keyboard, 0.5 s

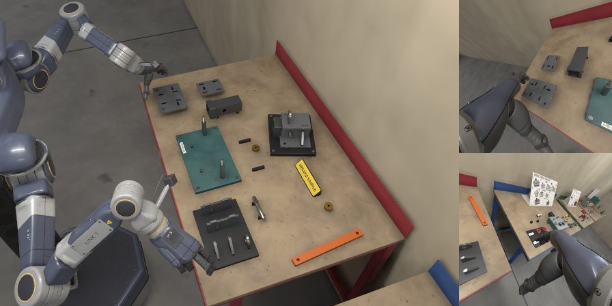R -96 912 443, 11 99 8, 83 -5 -56, 96, tips 15 -12 123, 24 105 124, 6 106 125, -10 40 69, -21 38 64. L -286 998 1184, 9 99 -8, -34 -4 -94, 96, tips 15 36 106, 21 -130 107, 4 -131 108, -13 -131 104, -30 -121 88. Base. Camera 1197, 0 76 65, 100 0 0

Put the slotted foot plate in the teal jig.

R> a11 f7 w33 q3 l2 x25 thumb 0 18 1 index 0 -19 1 middle 0 -17 0 ring 0 1 -5 little 0 1 -3 L> f11 w29 i1 e10 j1 thumb 0 -5 3 index 0 4 3 middle 0 5 3 ring 0 5 5 little 2 3 4
